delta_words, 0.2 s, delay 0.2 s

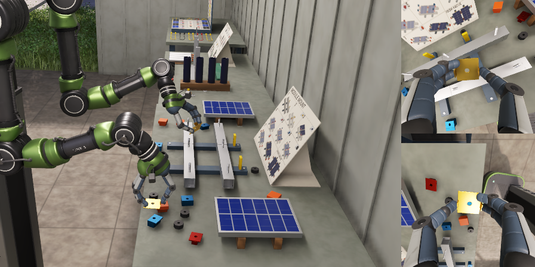R -104 702 1083, 0 100 0, -99 0 -13, 38, tips 0 -28 145, 12 23 145, -12 32 147. L 4 651 1528, 66 75 0, -36 31 -88, 38, tips 0 28 145, 12 -23 146, -12 -31 147. Base. Camera 845, 2 41 91, 100 -5 0

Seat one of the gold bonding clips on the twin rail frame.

R right 1 close 15t500507499i500500500m500490498 L right 40 down 2 away 58 tipnear 29 ccw 49 tipleft 14 close 14t500497500i500499500m500507499
